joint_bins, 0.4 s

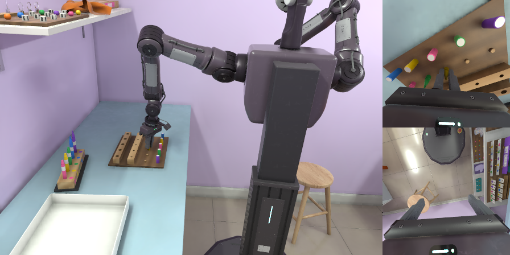R joints 144 1 -132 118 -32 33 -158, 375 -4 243, 0 0 -100, 0 100 0, 110. L joints 41 118 -100 114 -27 -8 149, 158 565 35, 7 14 -99, -91 42 0, 11. Torso joints 770. Base. Camera -1087 207 730, 90 11 -42, 14 -99 5

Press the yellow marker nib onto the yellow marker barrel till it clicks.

128 128 128 128 128 128 128 255 128 137 135 135 122 131 128 0 128 128 128 128
